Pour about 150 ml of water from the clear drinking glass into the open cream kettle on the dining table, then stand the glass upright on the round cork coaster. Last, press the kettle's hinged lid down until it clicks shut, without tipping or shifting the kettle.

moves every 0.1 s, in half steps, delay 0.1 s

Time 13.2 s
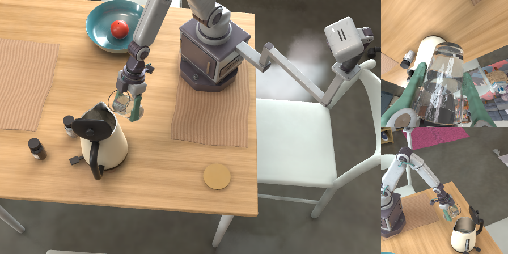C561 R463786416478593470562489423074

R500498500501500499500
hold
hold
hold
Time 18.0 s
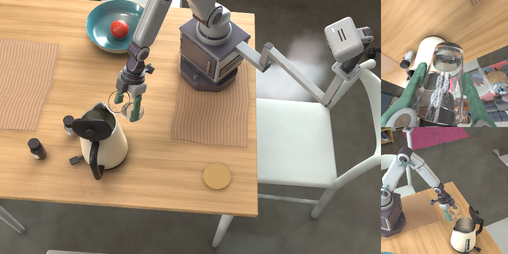C561 R463786415479593470563489423074

R514500488493496507500
R523500478489492512500
R530500471488490516500
R538502462485488522500
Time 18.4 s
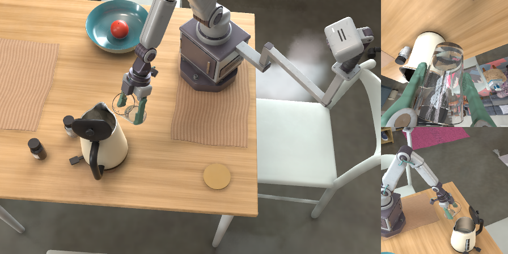C561 R467786412474589464566489426074

R544502456484486526500
R549502453485486525500
R554504452485486525500
R565510451487486523500
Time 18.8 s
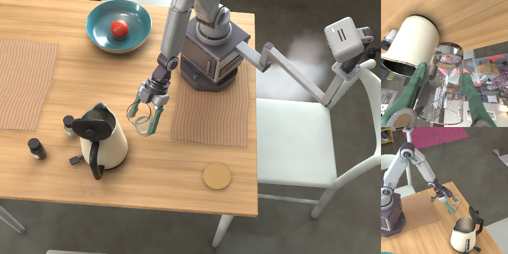C561 R477787403462579451575495434074

R578518452489486520500
R586524455493486513500
R592532460497488506500
R594536465499490501500
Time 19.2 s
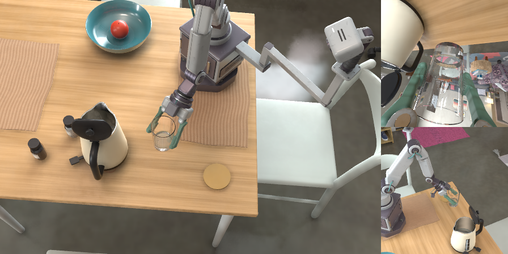C561 R494791393458570443581501442074

R595538469500490497500
R595540472500490497500
R594544473501490499500
R594548476501490499500
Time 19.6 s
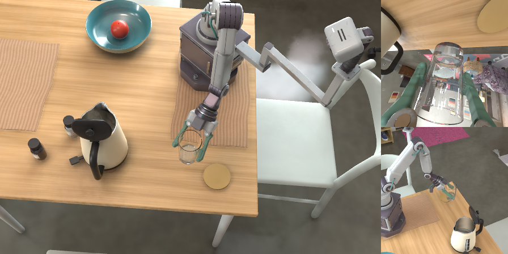C561 R514800386462570440585501447074

R591550479500490497500
R586556482500492497500
R575564485500492497500
R549566491
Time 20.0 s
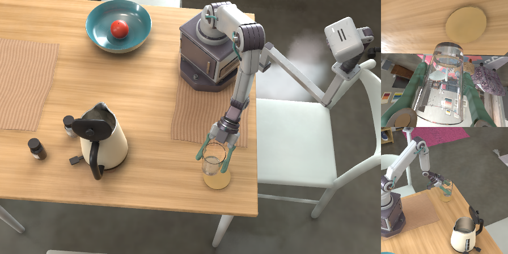C561 R533812382466571438588500452074

R524564495
R507548498500498500500
R501532501
R499516501
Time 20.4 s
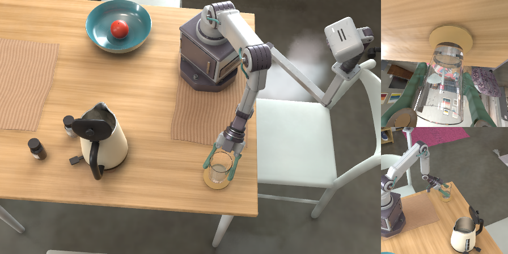C561 R538824381468570437589500454074

hold
hold
R500498500
hold
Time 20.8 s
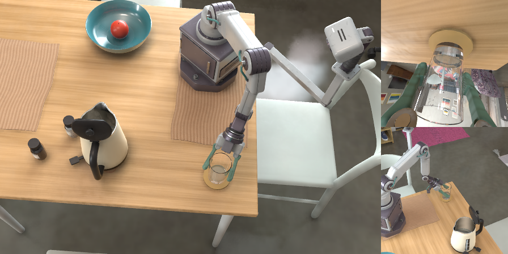C561 R538826381468571437589500455074

R501502501
R501506501
R501510501
R501510501
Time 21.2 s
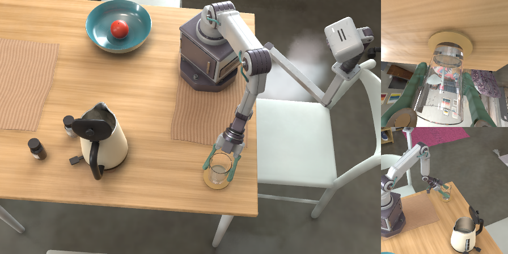C561 R538826381468571437589500454074

R500510500
R500500500
hold
hold
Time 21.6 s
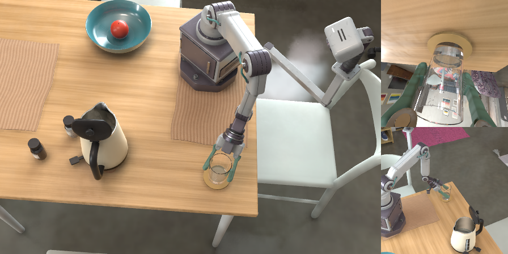C561 R538827381468571437589500455074

hold
hold
hold
R499500501500500500526
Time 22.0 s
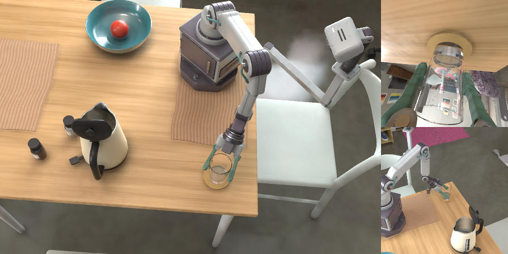C561 R538827381468570437589500455074

hold
hold
hold
hold
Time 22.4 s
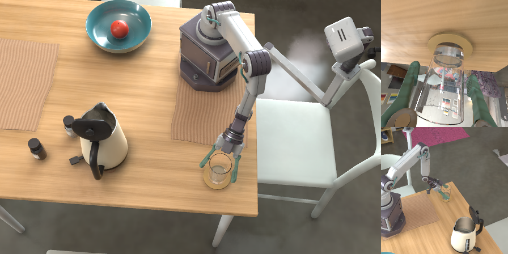C561 R538827381468570437589500455100

hold
R501486501
R503468503
R503448506
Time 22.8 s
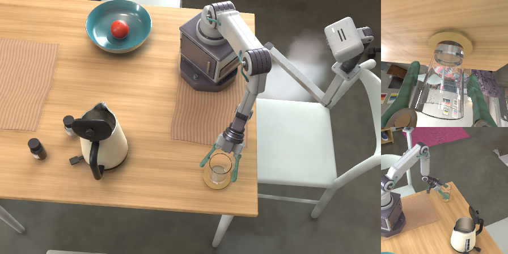C561 R538825381468570437589500455100

R504430507
R504412507
R503404508501500499460
R490404502503498497460
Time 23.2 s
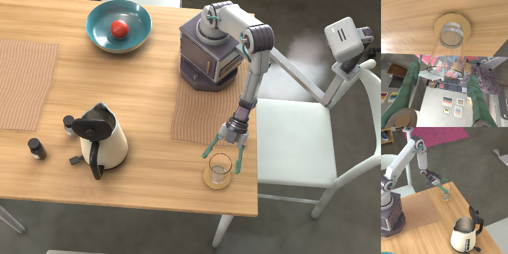C561 R539809383468571437589500455100

R471408492503498491460
R447424483504498487460
R430442475507496484460
R417458471507496484460
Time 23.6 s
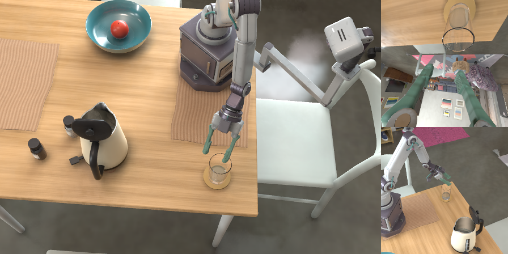C561 R531791381474575439590494456039

R417468474507496484471
R440482482505496489500
R466490490504498496500
R479496494503500497500
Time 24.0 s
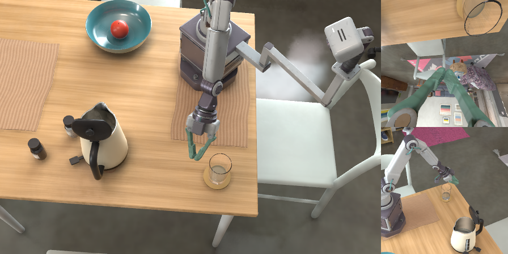C561 R516785376484580442590487458000

R480496495503500497500
R480496495503500497500
R481496494501500496500
R481496494
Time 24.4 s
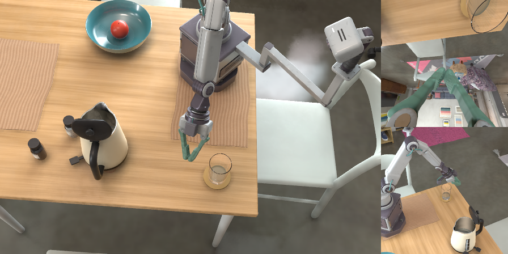C561 R512784375486581443590486458000

R480496495500498497500
R472494495504500496500
R444488489508500494500
R419484484511500491500
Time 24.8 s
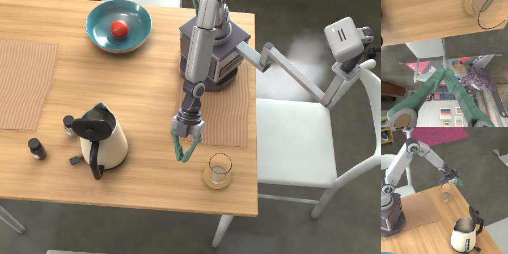C561 R506783373490582444589483458000

R401480486515500490500
R402478488514500491500
R408480490514502494500
R408480493514504494500
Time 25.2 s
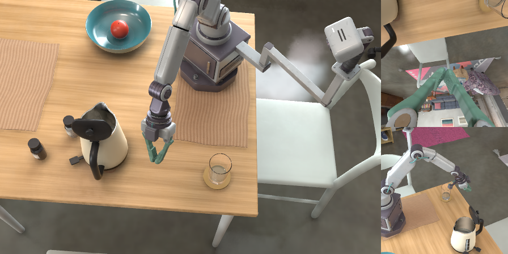C561 R486779370495588453588481457000

R409480497514504494500
R411482499514504497500
R412486503513504498500
R415488508511504497500
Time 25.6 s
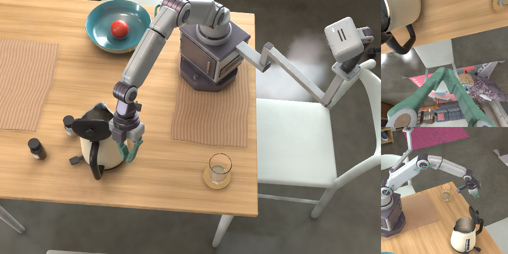C561 R467775370498593463586483452000

R417492513511506497500
R420496518511506500500
R429502523510506501500
R441506524507506498500
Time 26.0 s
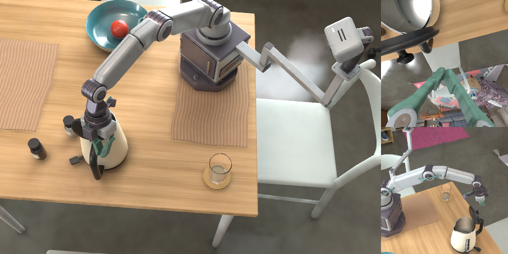C561 R449774373499596471584486448000

R457510520507504498500
R469508515504504498500
R486504509
hold
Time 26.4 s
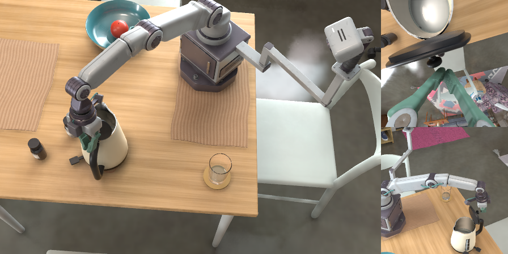C561 R441776378499597475582487444000

hold
hold
R500496506501500501500
R499490516504500501500
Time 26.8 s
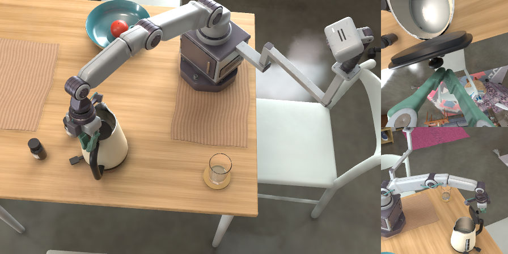C561 R441776378499597475582487444000

R500484530506500500500
R501482542508500500500
R502484554511500500500
R502490562514500500500
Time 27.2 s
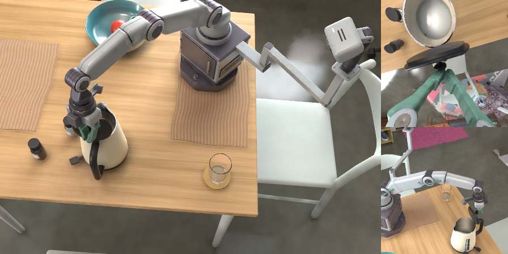C561 R441772385499598480582490444000

R504500566514500500500
R502510568514500500500
R505518565516500498500
R503524561516500498500
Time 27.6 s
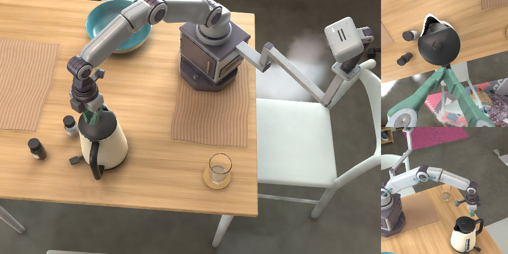C561 R441773399499600490582495443000

R502526554514500500500
R501526542514500500500
R501524523
R500522508
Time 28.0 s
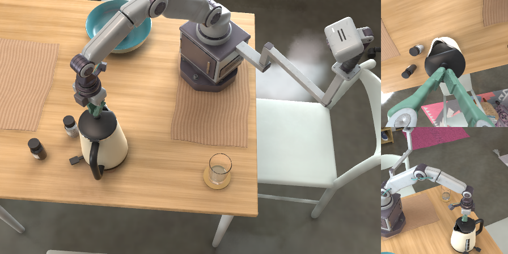C561 R442778409500600500582500443000

R500520503
R500518503
R500518503
R500516503
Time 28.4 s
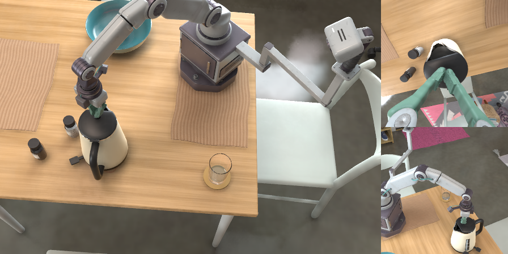C561 R442783410500600500582500443000

R500512503
R501512501
R500510500
hold
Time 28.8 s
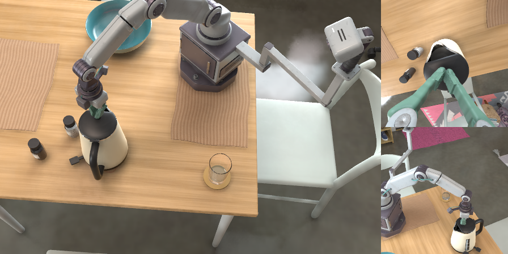C561 R442784411499600500582501443000

hold
R500486497
R500462494500500500540
R501432496500500500540
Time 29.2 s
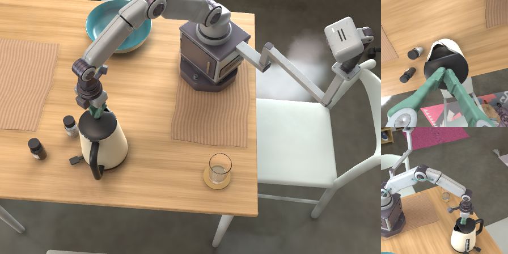C561 R442782410500600500582500443000

R503414500500500500540
R501412501500500500540
R500422500500500500540
R500454500501500499540
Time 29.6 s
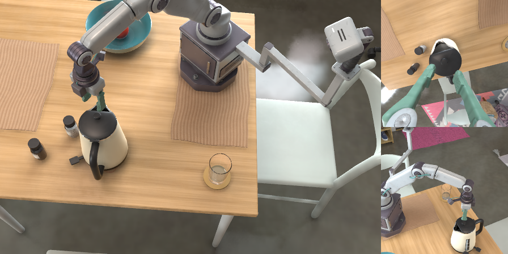C561 R442765410499600500582501443044

R500484500501500499540
R500500500500500500529
hold
hold
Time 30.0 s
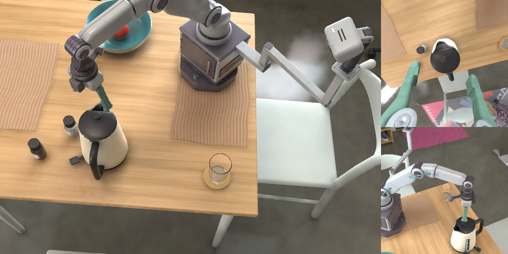C561 R442761410500600500582501443100

hold
hold
hold
hold
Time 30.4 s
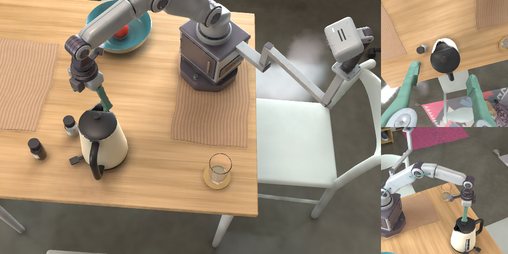C561 R442761410500600500582501443100

hold
hold
hold
hold
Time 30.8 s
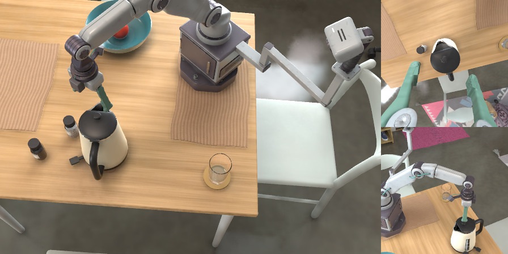C561 R442761410500600500582501443100

hold
hold
hold
hold
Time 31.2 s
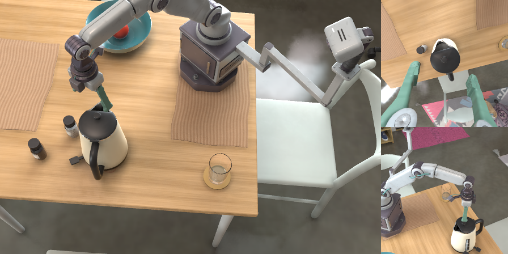C561 R442761410500600500582501443100

hold
hold
hold
hold
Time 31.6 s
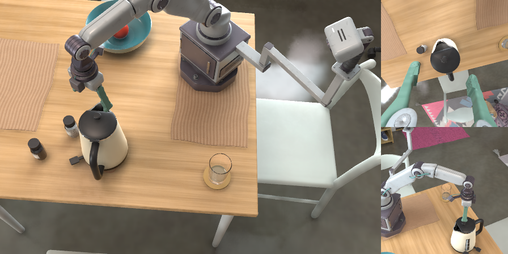C561 R442761410500600500582501443100

done
